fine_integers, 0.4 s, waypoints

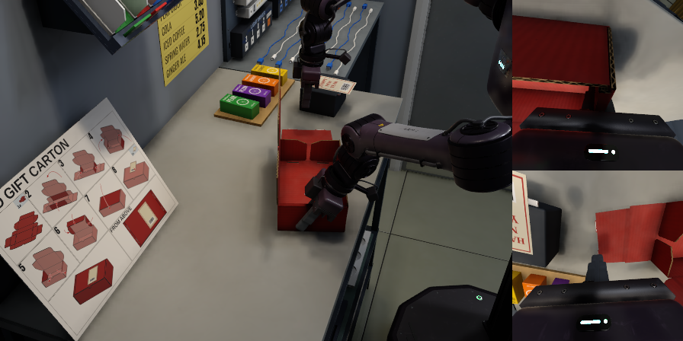R 508 -333 89, 7 1 -100, 11 99 2, 0. L 568 81 24, 51 -6 -86, 10 99 0, 9. Base. Camera 727 1039 891, -5 -80 -60, -100 6 -1
50791,-33321,8875,1633,30630,278,0,56844,8084,2405,1345,25994,-428,910,0,0,0

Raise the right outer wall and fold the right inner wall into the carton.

50513,-35116,5395,1632,30672,170,26,56818,8011,2055,1332,25837,-443,0,-5,-1,-2
